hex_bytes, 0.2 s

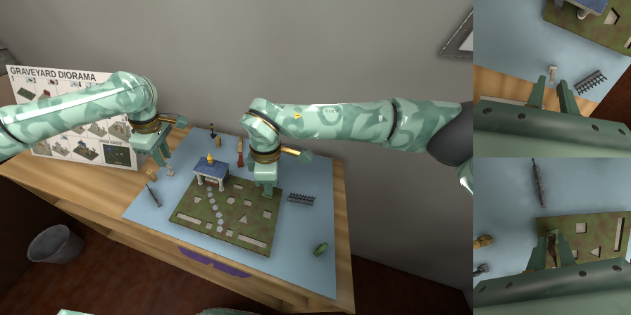R 89 410 263, 18 98 -7, -17 -4 -98, 21. L -217 393 348, 0 100 0, -20 0 -98, 24. Base. Camera 1281, 0 74 67, 100 0 0

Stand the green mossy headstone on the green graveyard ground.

853813651800800800CEE800800800800800800C70800800800
